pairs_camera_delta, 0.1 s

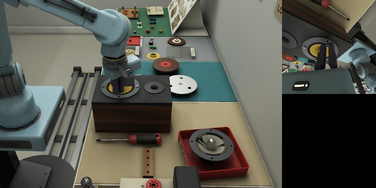R -70 -12 827, 1 80 60, -78 38 -50, 8. Base. Camera 641, -1 -80 -60

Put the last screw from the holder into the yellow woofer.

position x=+0 y=+3 z=+2 grip=-3 | base forward=+0 left=+0 turn_left=+0.0
